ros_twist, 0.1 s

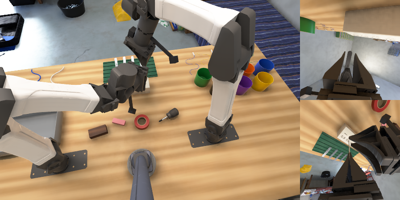R 338 -69 961, 7 32 -95, -79 59 14, 0. L 318 -56 905, 78 -54 -33, 57 82 1, 27. Camera -94 -12 1429, 50 -9 -86, -18 -98 0

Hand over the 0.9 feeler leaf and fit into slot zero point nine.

right_twist: {linear: {x: 0.000, y: 0.000, z: 0.000}, angular: {x: 0.00, y: 0.00, z: 0.00}}
right_gripper: {position: 0.000}
left_twist: {linear: {x: -0.056, y: 0.076, z: 0.025}, angular: {x: 0.00, y: 0.00, z: 0.00}}
left_gripper: {position: 0.027}
